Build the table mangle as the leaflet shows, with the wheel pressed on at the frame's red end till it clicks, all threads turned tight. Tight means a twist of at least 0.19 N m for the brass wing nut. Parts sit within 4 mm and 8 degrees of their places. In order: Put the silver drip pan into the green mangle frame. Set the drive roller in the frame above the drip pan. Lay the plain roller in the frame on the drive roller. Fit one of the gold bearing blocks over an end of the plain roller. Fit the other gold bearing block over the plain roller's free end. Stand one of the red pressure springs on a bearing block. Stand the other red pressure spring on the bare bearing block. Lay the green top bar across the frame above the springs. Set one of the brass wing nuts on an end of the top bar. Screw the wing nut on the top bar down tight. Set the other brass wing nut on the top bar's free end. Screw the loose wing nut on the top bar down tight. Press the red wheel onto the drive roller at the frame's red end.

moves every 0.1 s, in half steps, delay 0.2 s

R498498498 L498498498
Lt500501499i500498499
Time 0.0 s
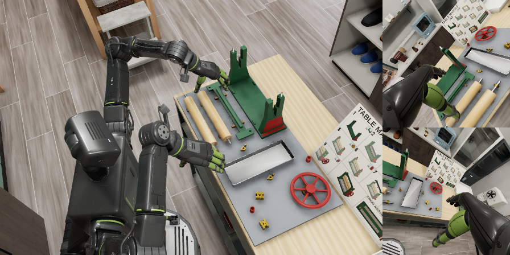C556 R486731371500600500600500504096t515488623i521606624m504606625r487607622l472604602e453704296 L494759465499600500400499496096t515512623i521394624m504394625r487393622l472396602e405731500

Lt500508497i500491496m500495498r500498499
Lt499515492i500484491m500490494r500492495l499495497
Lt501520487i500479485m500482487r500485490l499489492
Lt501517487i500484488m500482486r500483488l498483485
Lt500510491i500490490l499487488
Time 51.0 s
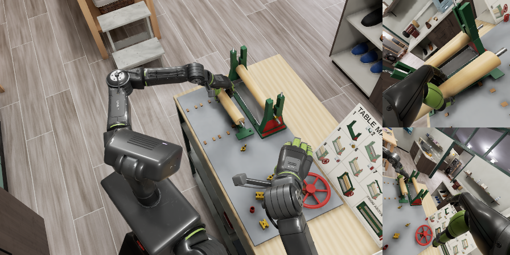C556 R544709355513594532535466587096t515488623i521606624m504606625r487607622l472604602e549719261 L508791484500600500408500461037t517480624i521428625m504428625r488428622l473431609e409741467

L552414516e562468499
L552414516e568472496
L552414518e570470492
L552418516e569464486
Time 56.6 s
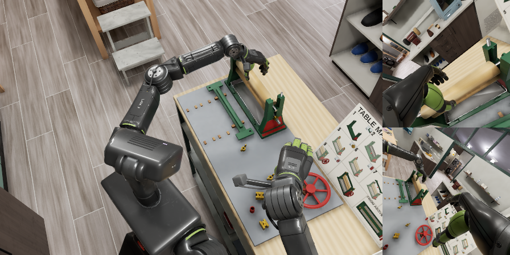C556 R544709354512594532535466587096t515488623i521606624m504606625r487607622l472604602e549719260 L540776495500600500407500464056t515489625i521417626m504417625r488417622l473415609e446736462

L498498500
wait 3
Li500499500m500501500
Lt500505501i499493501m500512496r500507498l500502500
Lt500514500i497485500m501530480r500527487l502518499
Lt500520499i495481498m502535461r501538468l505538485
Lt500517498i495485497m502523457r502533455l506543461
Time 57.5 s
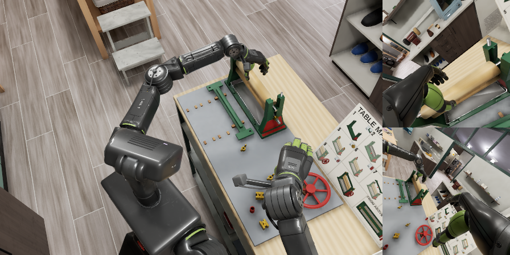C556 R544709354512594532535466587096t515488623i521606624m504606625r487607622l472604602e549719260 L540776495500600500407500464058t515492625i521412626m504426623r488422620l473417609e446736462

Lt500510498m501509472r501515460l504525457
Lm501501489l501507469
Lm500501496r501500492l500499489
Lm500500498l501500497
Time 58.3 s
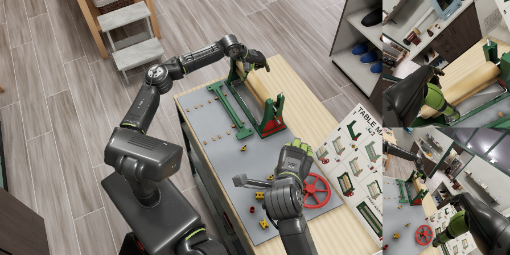C556 R544709354512594532535466587096t515488623i521606624m504606625r487607622l472604602e549719260 L539776494500600500406500466064t515508624i515402625m506456574r490460566l478461560e445736462

L472478450504532500500t500487500i500510500
L469478446504536500500t500486500i500511500e467494509
L469480442504538500500t500495500i500502500
L473486442504538500500t500485499i501513499m500500498r500499498l501500498
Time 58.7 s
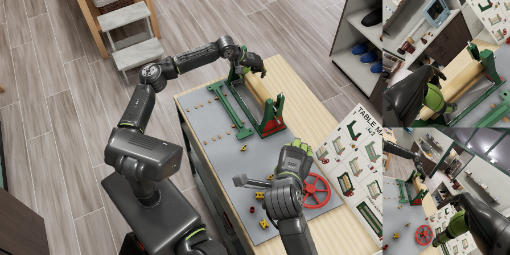C556 R543709354512594532535466587096t515488623i521606624m504606625r487607622l472604602e549719260 L534772484501600503401501488037t515489624i515419626m506456574r490460566l478461560e437735465

L477490442504538500500t500497500i500505500m501500500r500499500l501500500
L481496441502538500500t500497500m500500501
L485502441502536498500t500494500i500507499m500500501
L491508441502536496500t500499500i500499500
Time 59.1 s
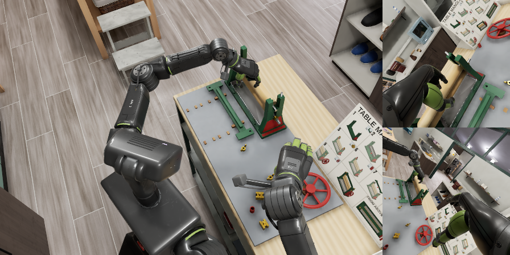C556 R544709354512594532535466587096t515488623i521606624m504606625r487607622l472604602e549719261 L529770471503600506402502517025t515482624i515426625m507456574r490459566l479461559e431736466

L495512440502536496500
L497516438502538496500e504510500
L501518438499538494500
L501520438499536494500
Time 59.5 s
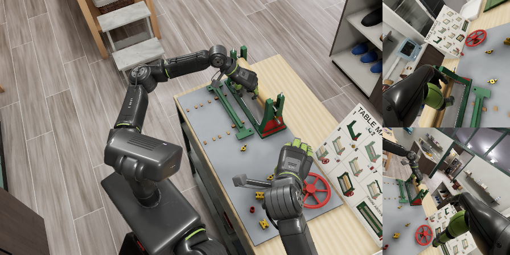C556 R544709354512594532535466587096t515488623i521606624m504606625r487607622l472604602e549719261 L528773458508599507410504544024t515480624i515426625m506456574r490459566l479461560e430739466

L501520438499536494500
L501520438501538494500
L501520438501538494500
L501520438499536494500
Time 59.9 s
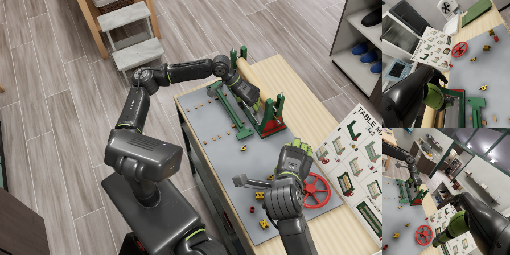C556 R544709354512594532535466587096t515488623i521606624m504606625r487607622l472604602e549719261 L529778444514599504427508568024t515480624i515426625m506456574r490459566l479461560e433744466

L501520438499536494500
L501520440501536494500
L501520438501538494500e527512492
L501520440501536494500
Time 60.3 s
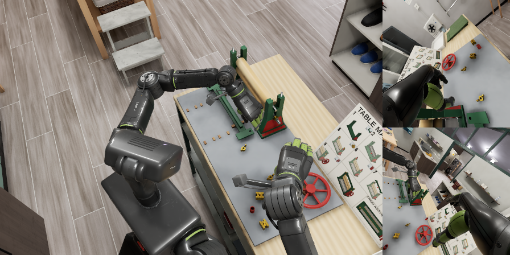C556 R544709354512594532535466587096t515488623i521606624m504606625r487607622l472604602e549719261 L530782430519598500449510586024t515480624i515426625m506456574r490459566l479461560e438749465

L501520440501536494500
L501520440499536494500
L501520440499536494500
L501520442501536494500
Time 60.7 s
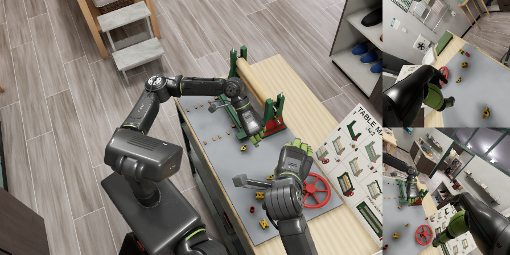C556 R544709354512594532535466587096t515488623i521606624m504606625r487607622l472604602e549719261 L531787418523597495473511596024t515480624i515426625m506456574r490459566l479461560e446752462

L501520440501536494500
L499520440501536494500
L501520440501536494500
L501520442501536494500e546508472
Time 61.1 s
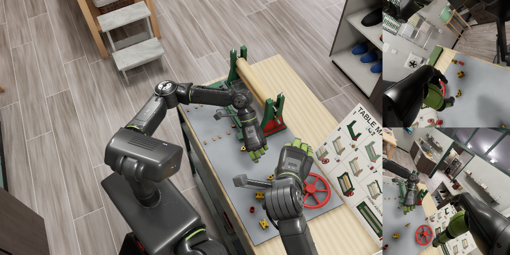C556 R544709354512594532535466587096t515488623i521606624m504606625r487607622l472604602e549719261 L531791404525596489501511599024t515480624i515426625m506456574r490459566l479461560e454757458

L501520440499538494500
L501518440499536494500
L501520440501536494500
L501520442501536494500
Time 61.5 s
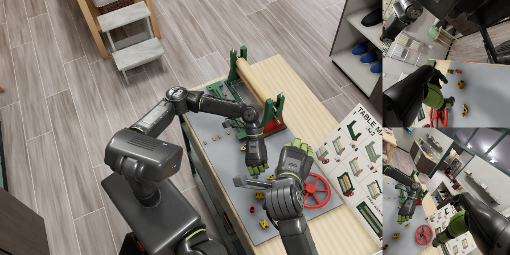C556 R544709354512594532535466587096t515488623i521606624m504606625r487607622l472604602e549719261 L532796391525595482529510595024t515480624i515426625m506456574r490459566l479461560e464759451

L501520440501536494500
L501520440501536494500
L501520440501536494500e546502450
L501520440501536494500
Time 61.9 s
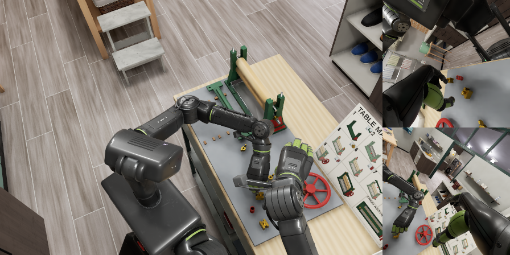C556 R544709354512594532535466587096t515488623i521606624m504606625r487607622l472604602e549719261 L533802375523594475558507581024t515480624i515426625m506456574r490459566l479461560e475762441

L501518440501538494500e543496442
L501518440501536494500e543484442
L501518440501536494500e541484438
L501518448501532494500
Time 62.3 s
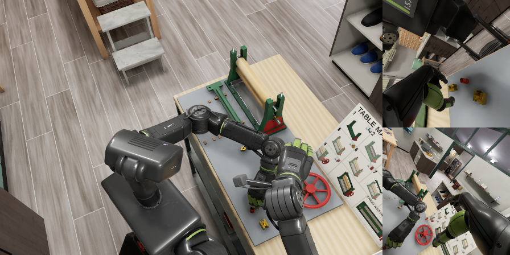C556 R544709354512594532535466587096t515488623i521606624m504606625r487607622l472604602e549719261 L534806363520593470577504564024t515480624i515426625m506456574r490459566l479461560e484761429

L500512458500526496500
L498508476500516498500
hold
hold
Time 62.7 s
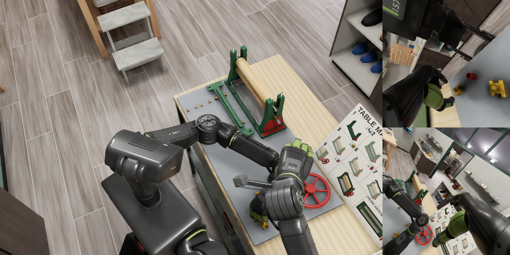C556 R544709354512594532535466587096t515488623i521606624m504606625r487607622l472604602e549719261 L534810352516593467589501545024t515480624i515426625m506456574r490459566l479461560e490760418

hold
hold
hold
L498520500500500498500
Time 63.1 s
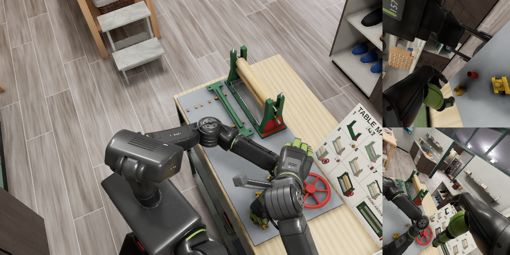C556 R544709354512594532535466587096t515488623i521606624m504606625r487607622l472604602e549719261 L534810352516593466589501545024t515480624i515426625m506456574r490459566l479461560e490761418

L500542500
L498544502
L498534502
L496518500
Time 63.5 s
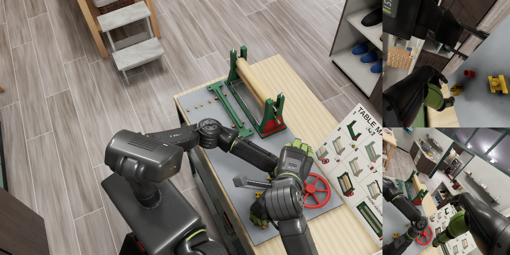C556 R544709354512594532535466587096t515488623i521606624m504606625r487607622l472604602e549719261 L535816352517593466590500545024t515480624i515426625m506456574r490459566l479461560e489764417

L496504498
hold
hold
Lt500496500i500505500
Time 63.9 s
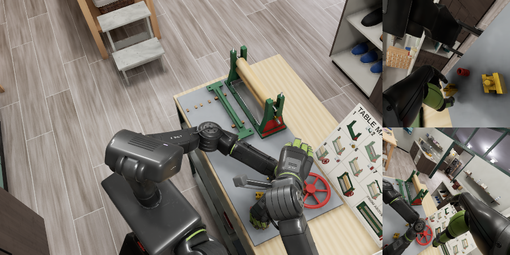C556 R544709354512594532535466587096t515488623i521606624m504606625r487607622l472604602e549719261 L535820352517593466589500545024t515480624i515426625m506456574r490459566l479461560e489766416

hold
Lt500496500i500505500
Lt500496500i500505500
Li500505500
Lt500497500i500505500
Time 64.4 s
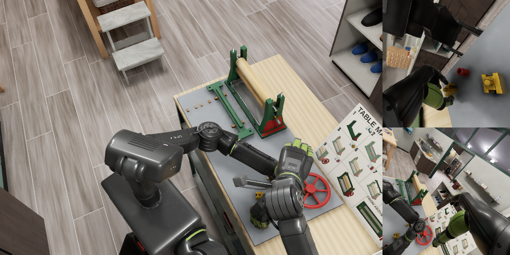C556 R544709354512594532535466587096t515488623i521606624m504606625r487607622l472604602e549719261 L535820352517593466589500545017t515476624i516431626m506456574r490459566l479461560e489766416

Lt500496500i500506500
Li500506500
Lt500496500i500501499
Lt500497499i501505498
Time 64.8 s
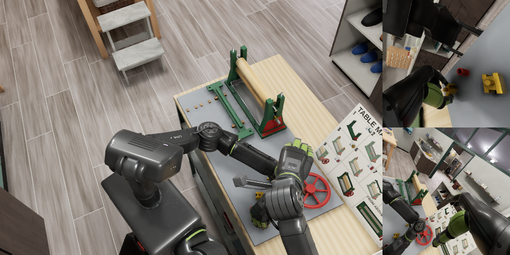C556 R544709354512594532535466587096t515488623i521606624m504606625r487607622l472604602e549719261 L534820352517593466590500545011t515473624i515436626m506456574r490459566l479461560e489766416

Lt500492498i501511497m500500497r500500498l500500498
Lt501487496i502516495r500500497
Lt501486496m500500497l501500497
Lt501485496m500500497r500500497
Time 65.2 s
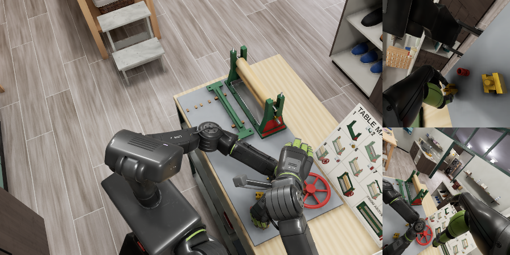C556 R544709354512594532535466587096t515488623i521606624m504606625r487607622l472604602e549719261 L535820352517593466589500545010t515472624i515438625m506456572r490459564l479461558e489766416

Lm500500497r500500497l501499497
Lm500500497
Lm500500497r500500497l500500498
Lm500500497l500500498
Lm500500497r500499497l500500498
hold
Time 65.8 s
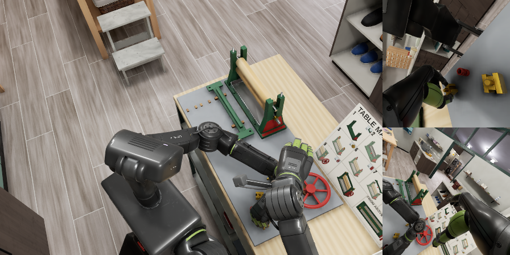C556 R544709354512594532535466587096t515488623i521606624m504606625r487607622l472604602e549719261 L535820352517593466589500545010t515472624i515438625m507456565r490459558l479460553e489766416

L496496502m500500497r500499498l500499498
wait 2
Lm500499499r500499499l500499499
hold
L498482502
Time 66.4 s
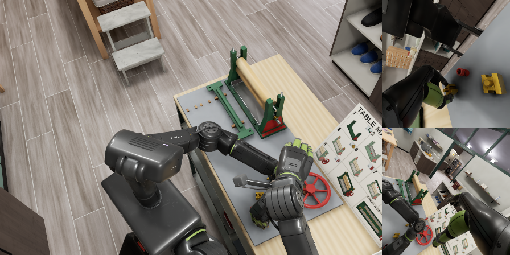C556 R544709354512594532535466587096t515488623i521606624m504606625r487607622l472604602e549719261 L535820352517593466589500545010t515472624i515438625m507455563r490458556l478459551e489766417

L498458504500498500500e505474508
L498440522500490498500
L500438550498478498500
L504440570496468498500
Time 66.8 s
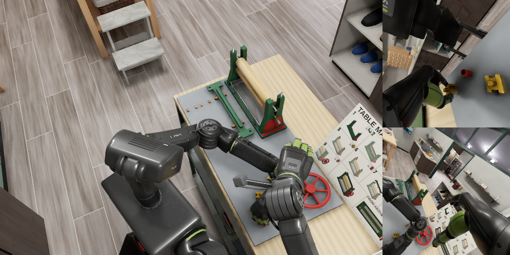C556 R544709354512594532535466587096t515488623i521606624m504606625r487607622l472604602e549719261 L535812354518593467588499547010t515472624i515438625m507455562r490458556l478458551e488762420

L505444576496466496500
L505446578498464496500e462474566
L507446576498464496500e461470560
L506448574496466496500
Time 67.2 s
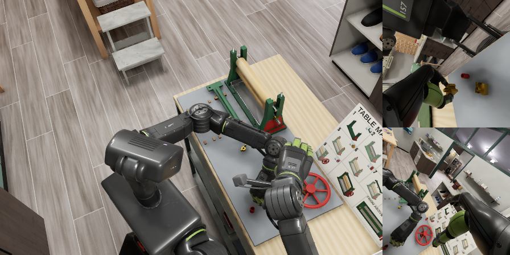C556 R544709354512594532535466587096t515488623i521606624m504606625r487607622l472604602e549719261 L537799373530591472570499571010t515472624i515438625m507455562r490458556l478458551e480757436

L507450578496466496500
L509450580498464496500
L509452582498464496500
L509454584498464496500
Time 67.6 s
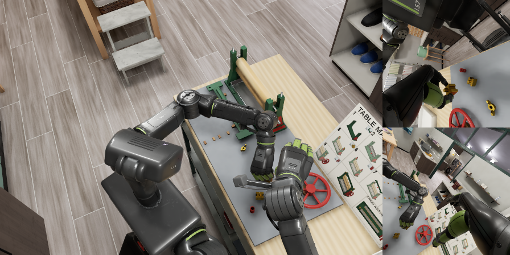C556 R544709354512594532535466587096t515488623i521606624m504606625r487607622l472604602e549719261 L540789388538590478552499586010t515472624i515438625m507455562r490458556l478458551e470752448

L511456585500464496500e461474532
L513456585500466496500e468472525
L513458585500466496500e470480521
L514460587499464494500e468480521
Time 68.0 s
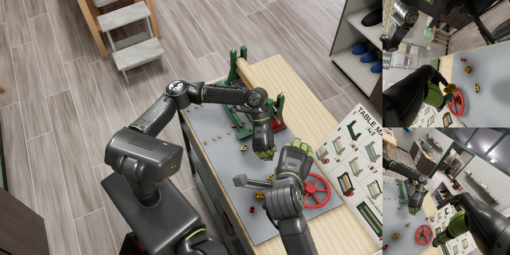C556 R544709354512594532535466587096t515488623i521606624m504606625r487607622l472604602e549719260 L543780408545589488527499596010t515472624i515438625m507455562r490458556l478458551e461747455

L514462589500464496500e473478516
L514462587500466496500e477482512
L516460589501464494500e483478510
L516462589502464496500
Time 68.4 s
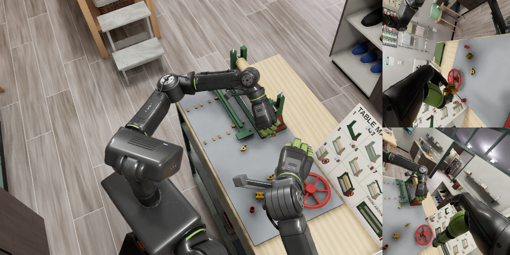C556 R544709354513594532535466587096t515488623i521606624m504606625r487607622l472604602e549719260 L548772428549587501500499600010t515472624i515438625m507455562r490458556l478458551e455743458

L516460589500464496500
L515460585499466494500
L516462587501466494500
L512480569502472496500
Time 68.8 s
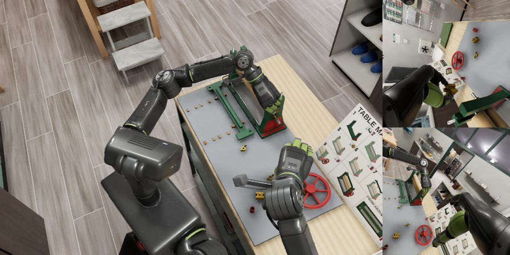C556 R544709354512594532535466587096t515488623i521606624m504606625r487607622l472604602e549719260 L552764448550586514473500596010t515472624i515438625m507455562r490458556l478458551e453739459

L505504534500486498500
L499516508500496500500
L498508500
hold
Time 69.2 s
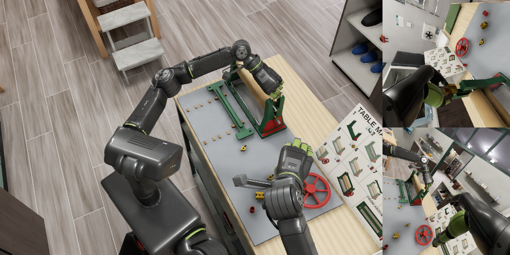C556 R544709354512594532535466587096t515488623i521606624m504606625r487607622l472604602e549719260 L554763458548585521460500592010t515472624i515438625m507455562r490458556l478458551e453739459

L496498498
hold
hold
hold
L498506500502500500500
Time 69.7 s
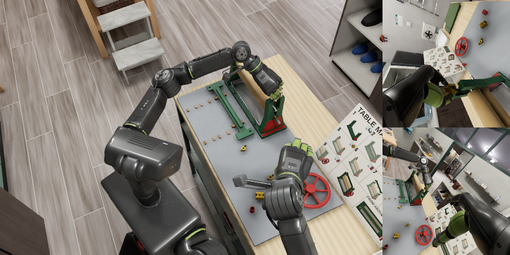C556 R544709354512594532535466587096t515488623i521606624m504606625r487607622l472604602e549719260 L554764458548585521460500592010t515472624i515438625m507455562r490458556l478458551e453739459

L498512500
L498512500502500500500e500498500
L496506498
L494500499
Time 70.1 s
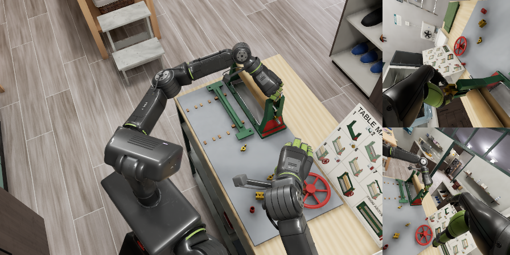C556 R544710354512594532535466587096t515488623i521606624m504606625r487607622l472604602e549719260 L554767458548585522460498592010t515472624i515438625m507455562r490458556l478458551e452739460

L494498499500500502500
L498500500497500510500
L502502502491500517500
L504506502490500521500
